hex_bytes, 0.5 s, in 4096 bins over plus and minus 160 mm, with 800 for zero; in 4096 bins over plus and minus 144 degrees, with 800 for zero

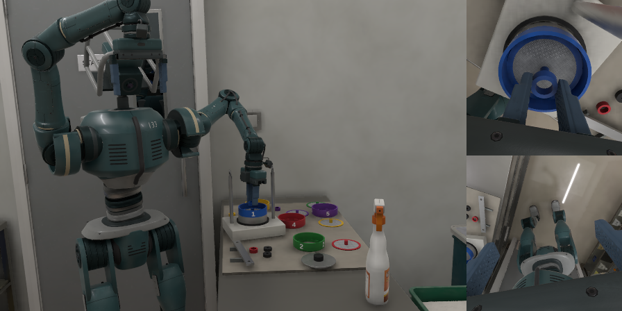R -231 29 1112, 0 100 0, -84 0 -55, 110. L 55 468 1595, -6 100 -4, 50 0 -86, 27. Base. Camera 601, -1 18 98, 100 3 0

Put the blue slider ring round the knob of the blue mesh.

800800800800800800000807800877800800800C85800800800
